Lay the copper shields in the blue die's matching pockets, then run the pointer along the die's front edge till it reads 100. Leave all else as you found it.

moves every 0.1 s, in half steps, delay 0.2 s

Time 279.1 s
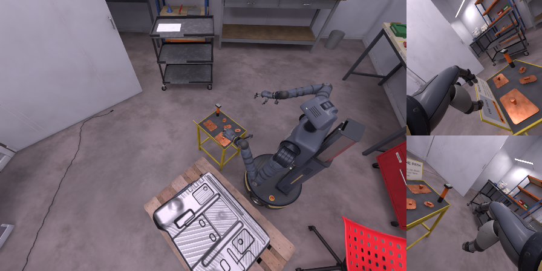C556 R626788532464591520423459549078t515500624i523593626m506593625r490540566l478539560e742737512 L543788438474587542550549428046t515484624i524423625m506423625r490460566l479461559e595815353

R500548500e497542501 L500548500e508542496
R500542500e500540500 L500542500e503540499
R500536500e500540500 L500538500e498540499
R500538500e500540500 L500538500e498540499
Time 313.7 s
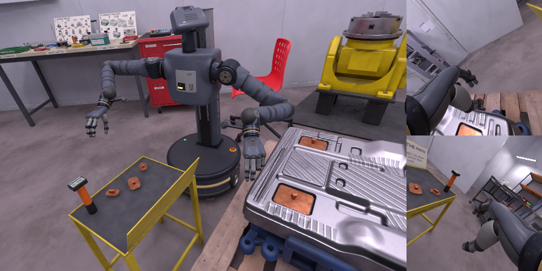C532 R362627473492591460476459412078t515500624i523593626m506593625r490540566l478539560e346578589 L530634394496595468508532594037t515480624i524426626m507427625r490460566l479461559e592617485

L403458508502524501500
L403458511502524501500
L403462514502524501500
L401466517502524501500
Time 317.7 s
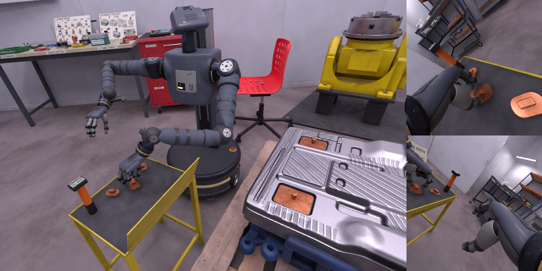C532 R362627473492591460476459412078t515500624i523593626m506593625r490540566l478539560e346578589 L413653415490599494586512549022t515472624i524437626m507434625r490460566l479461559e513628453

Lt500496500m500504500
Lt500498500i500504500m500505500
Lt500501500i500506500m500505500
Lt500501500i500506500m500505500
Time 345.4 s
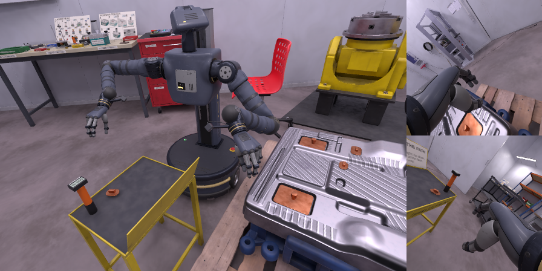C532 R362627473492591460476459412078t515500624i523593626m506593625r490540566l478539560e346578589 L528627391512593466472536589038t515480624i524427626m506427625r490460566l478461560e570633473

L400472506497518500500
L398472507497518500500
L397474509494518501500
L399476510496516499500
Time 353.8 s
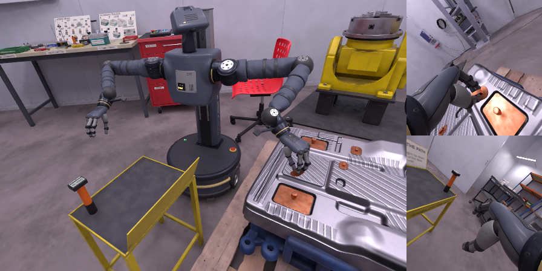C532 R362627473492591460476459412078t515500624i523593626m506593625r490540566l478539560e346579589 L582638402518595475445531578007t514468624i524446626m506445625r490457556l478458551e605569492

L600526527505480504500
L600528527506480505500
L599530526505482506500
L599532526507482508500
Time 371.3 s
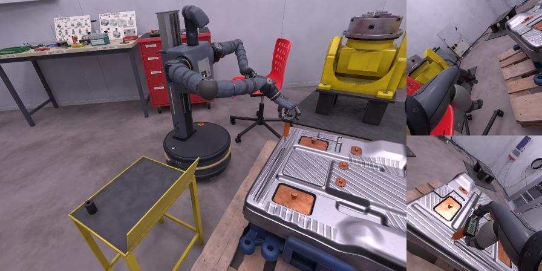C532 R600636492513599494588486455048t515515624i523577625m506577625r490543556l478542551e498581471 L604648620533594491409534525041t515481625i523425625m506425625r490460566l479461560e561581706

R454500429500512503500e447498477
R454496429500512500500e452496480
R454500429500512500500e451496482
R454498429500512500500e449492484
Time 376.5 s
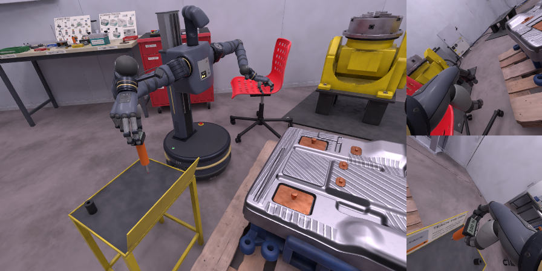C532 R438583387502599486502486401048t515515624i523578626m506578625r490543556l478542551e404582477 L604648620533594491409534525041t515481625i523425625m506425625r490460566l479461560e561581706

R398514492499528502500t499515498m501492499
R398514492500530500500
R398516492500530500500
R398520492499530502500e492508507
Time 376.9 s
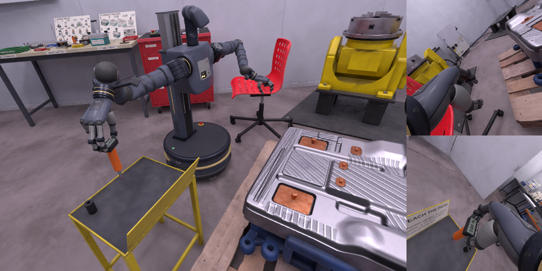C532 R418586385499599485483485402048t515515624i523578626m506578626r490543556l478542551e400583481 L604648620533594491409534525041t515481625i523425625m506425625r490460566l479461560e561581706

R402526493499530502500
R406532493499528502500
R418538495499524502500t502515498i499493499m499492498
R435544495500520500500
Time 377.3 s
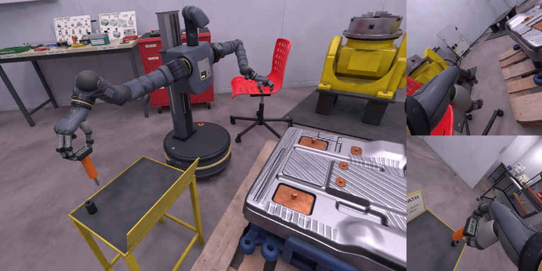C532 R396592383495599486462485409048t514515624i524577626m507578626r490543556l478542551e398585483 L604648620532594491409534525041t515481625i523425625m506425625r490460566l479461560e561582706

R460548497500512500500
R481546498499506502500
R494536501499504502500
R500524500
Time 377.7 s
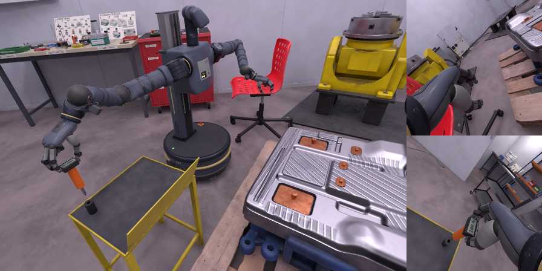C532 R383602382494599487451485414048t515515624i523577626m506577626r490543556l478542551e396586485 L604648620533594491409534525041t515481625i523425625m506425625r490460566l479461560e561582706

R500512500
hold
R502498501
hold
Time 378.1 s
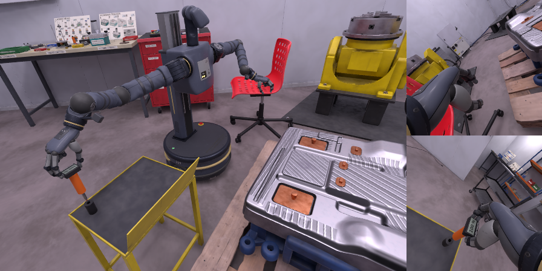C532 R383607382493599486450485415048t515515624i523577626m506577626r490543556l478542551e395587486 L604648620533594491409534525041t515481625i523425625m506425625r490460566l479461560e561582706

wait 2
R500502500
R501504498503500500500
R500510500
R500514500
R499518502
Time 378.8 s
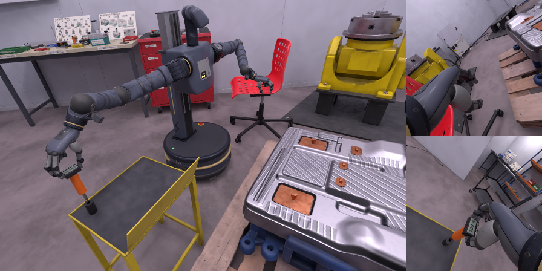C532 R383607382493599487450486415048t515515624i523577626m506577626r490543556l478542551e395587486 L604648620533594491409534525041t515481625i523425625m506425625r490460566l479461560e561582706

R500522500e499512504
R501528498
R501532498
R499532502
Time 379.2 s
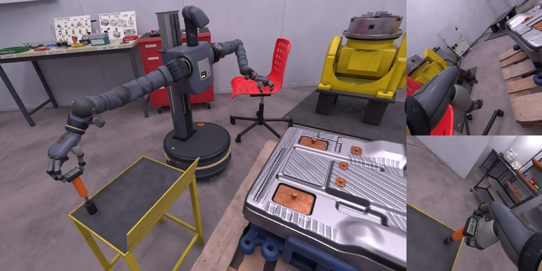C532 R383612382493599488450486415048t515515624i523577626m506577626r490543556l478542551e395588487 L604648620533594491409534525041t515481625i523425625m506425625r490460566l479461560e561582706

R499530502
R500524500
R502518501
R502510501
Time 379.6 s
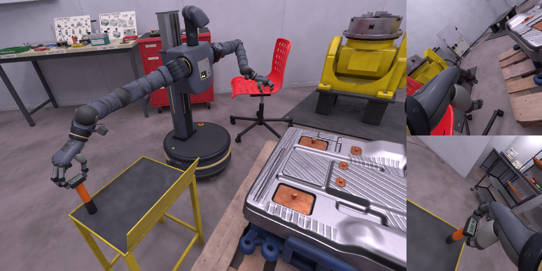C532 R383620382493599488450486415048t515515624i523577626m506577626r490543556l478542551e394590488 L604648620533594491409534525041t515481625i523425625m506425625r490460566l479461560e561582706

hold
hold
Rt501512499i500495500m500494499
R500498500t500504500i500498500m500498500
Rt500499500i500501500m500501500
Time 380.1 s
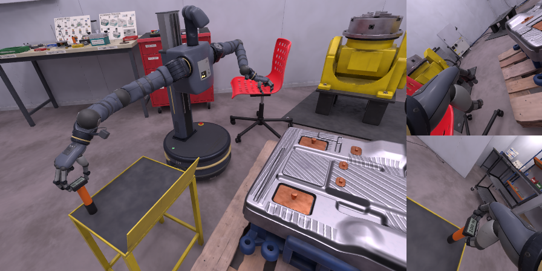C532 R383621382493599488450486415049t515514625i523578626m506578626r490543556l478542551e394591489 L604648620533594491409534525041t515481625i523425625m506425625r490460566l479461560e561581706

R500498500t500498500i500502500m500502500
R500496500t500497500i500504500m500504500
R500494500t500496500i500504500m500504500
R500492500t500489500i500511500m500512500r500498504l500499504
R500488500t500489500i500512500m500512500l500499503
R500476500r500498507l501498506
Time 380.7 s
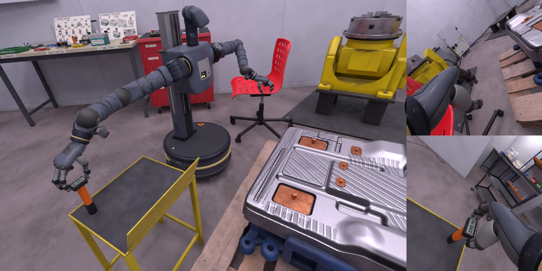C532 R383620382493599488450486415060t515508625i523584626m506584626r490543556l478541551e394590488 L604648620533594491409534525041t515481625i523425625m506425625r490460566l479461560e561582706

R500466503499502502500m500504499l500499503
R504456508495502504500l500500503
R509448515491500505500r500500502l500500502
R514450524487500507500r500500502e483514525
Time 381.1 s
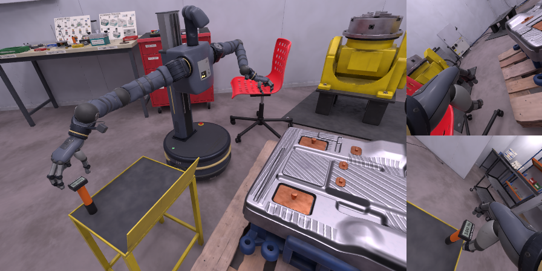C532 R383615382492599487449485415078t515500625i524593626m506593626r490541563l478539557e394589488 L604648620533594491409534525041t515481625i523425625m506425625r490460566l479461560e561582706

R519456535485500509500
R522466537487500507500r500500502l501500501
R522476537489500507500
R513488523
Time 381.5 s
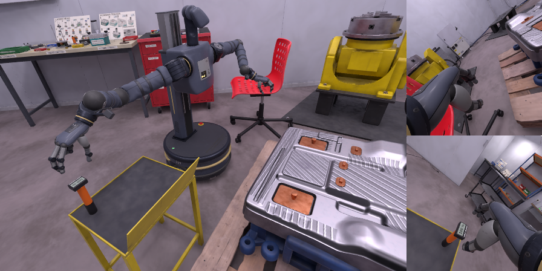C532 R386604388486596476450473418078t515500625i524593626m506593625r490541565l478539558e390591493 L604648620533594491409534525041t515481625i523425625m506425625r490460566l479461560e561581706

R505498506l500500501
R501502498500500500500
hold
hold
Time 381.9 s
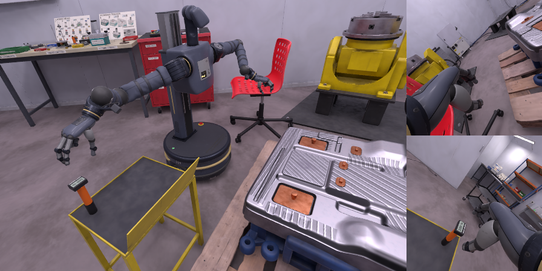C532 R389602392484595473451469419078t515500625i524593626m506593625r490541566l479539559e387593498 L604648620533594491409534525041t515481625i523425625m506425625r490460566l479461560e561581706

hold
hold
hold
hold
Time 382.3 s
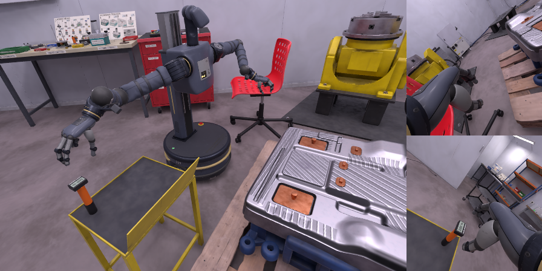C532 R389602392484595473451468419078t515500625i524593626m506593625r490541566l479539560e387593498 L604648620533594491409534525041t515481625i523425625m506425625r490460566l479461560e561581706

hold
hold
hold
hold
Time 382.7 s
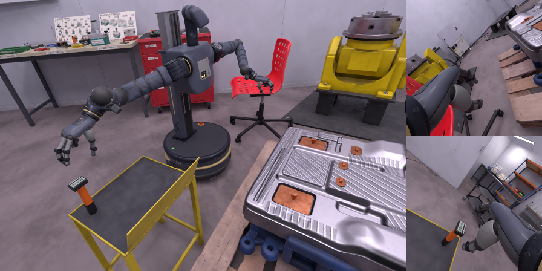C532 R389602392484595473451468419078t515500625i524593626m506593625r490541566l479539560e387593498 L604648620533594491409534525041t515481625i523425625m506425625r490460566l479461560e561581706

done
